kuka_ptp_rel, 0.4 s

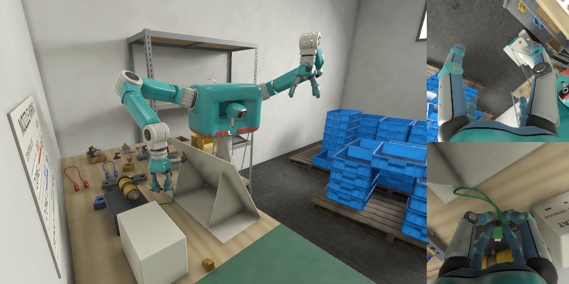R joints 89 90 -116 98 104 -56 79, 402 -509 112, 0 0 -100, 49 -87 0, 22, tips 0 -17 123, 17 0 123, 0 19 124, -19 0 124. L joints 108 44 -67 78 -70 108 -28, 466 130 433, 0 0 -100, 0 -100 0, 126, tips 0 73 123, 73 0 123, 0 -73 123, -73 0 123. Torso joints 534. Base. Camera 1104 -652 510, -85 44 -30, 46 89 -1

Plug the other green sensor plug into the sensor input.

R: PTP_REL {A1 -3.52, A2 -8.03, A3 2.39, A4 -9.75, A5 3.52, A6 0.42, A7 -6.61}
R: GRIP(7.2)
R: SET_middle({middle_x 0.0, middle_y -1.2, middle_z -1.0})
R: SET_ring({ring_x 1.0, ring_y 0.0, ring_z -1.0})
L: PTP_REL {A1 -0.01, A2 -0.03, A3 -0.02, A4 -0.08, A5 -0.02, A6 0.00, A7 -0.06}
